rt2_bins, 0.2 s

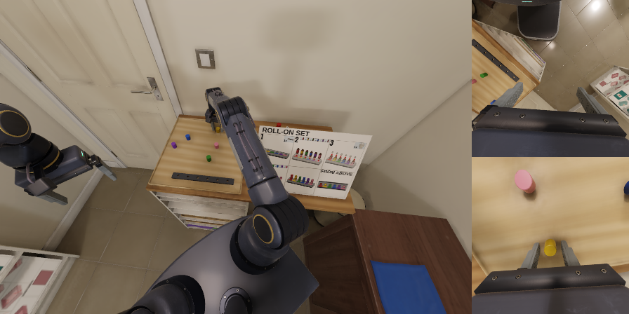R 655 -356 27, 0 0 -100, 76 65 0, 42. L 413 167 324, 0 0 -100, 0 100 0, 110. Base. Head -35 55. Camera 33 -42 740, 47 -33 -82, -58 -82 0

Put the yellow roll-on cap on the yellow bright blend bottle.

0 128 127 128 128 128 128 157 128 128 128 128 128 128 0 128 128 128 128 128
